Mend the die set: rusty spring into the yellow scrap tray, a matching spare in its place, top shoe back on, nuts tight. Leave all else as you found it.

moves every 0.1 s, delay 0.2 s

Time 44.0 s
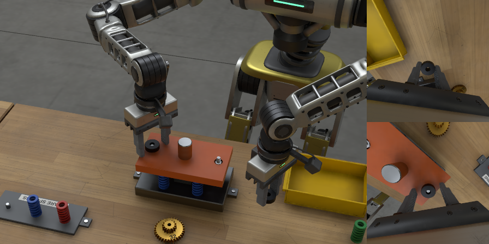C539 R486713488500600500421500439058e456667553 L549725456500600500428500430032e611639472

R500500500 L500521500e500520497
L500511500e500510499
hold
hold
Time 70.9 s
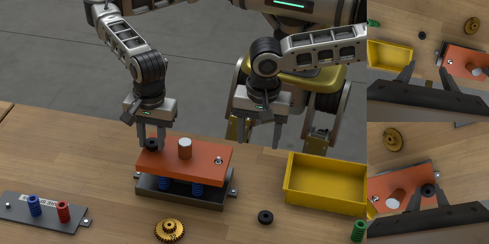C539 R485711488500600500400500504033e454657553 L543696473500600500403500525062e614627476

R500499500500489500500
hold
R500500500500500500500
R499498500 L498500501
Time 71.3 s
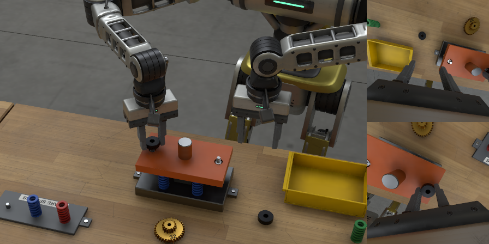C539 R485711488500600500407500463033e454657553 L543695473500600500403500525062e614627476

R495491501500504500500 L488500503
R488484503500511500500 L476500506
R471488505500526500500 L463500510
R456496508500540500500 L453500513
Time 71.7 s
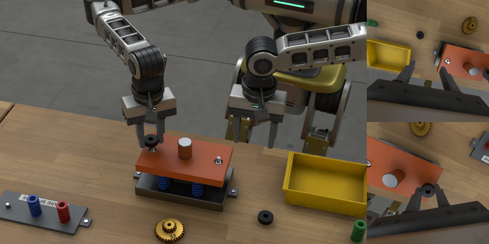C539 R484708489500600500406500467033e454657554 L539695474500600500403500525062e612627476

R449505509500546500500 L448501514
R451512509500544500500 L447501514
R462523507500534500500 L452507513
R475535505500523500500 L459516511
